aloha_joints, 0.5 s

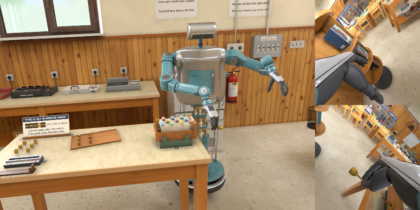R joints 72 7 -87 73 35 -62 64, 563 40 67, 0 3 -100, 97 23 0, 1, tips 15 38 124, 21 53 125, 4 53 125. L joints -29 62 46 136 49 -90 51, 345 470 219, 0 0 -100, -85 -52 0, 96, tips 15 12 123, 21 -106 124, 4 -106 125. Torso joints 348. Base. Camera 1893 -159 631, -95 -10 -30, -9 100 -5
[-0.508, 1.085, 0.811, 2.380, 0.857, -1.563, 0.895, 1.00, 0.015, 0.012, 0.123, 0.021, -0.106, 0.124, 0.004, -0.106, 0.125, 1.249, 0.116, -1.518, 1.267, 0.608, -1.079, 1.123, 0.01, 0.015, 0.038, 0.124, 0.021, 0.053, 0.125, 0.004, 0.053, 0.125, 0.348, 0.000, 0.000, 0.000]

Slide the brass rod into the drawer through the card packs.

[-0.508, 1.085, 0.810, 2.380, 0.856, -1.563, 0.895, 1.00, 0.015, 0.012, 0.123, 0.021, -0.106, 0.124, 0.004, -0.106, 0.125, 1.244, 0.302, -1.493, 1.375, 0.648, -1.031, 1.046, 0.00, 0.015, 0.043, 0.123, 0.020, 0.050, 0.124, 0.004, 0.052, 0.125, 0.348, 0.000, 0.000, 0.000]
